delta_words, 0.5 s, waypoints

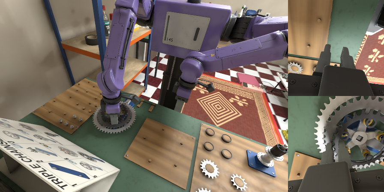R -94 475 377, -1 100 0, -18 0 98, 13. L 192 420 426, 0 100 0, 42 0 91, 24. Base. Camera 546, 5 65 75, 100 -8 0

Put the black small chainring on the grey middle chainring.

R right 1 down 12 close 13 L right 0 B500500500
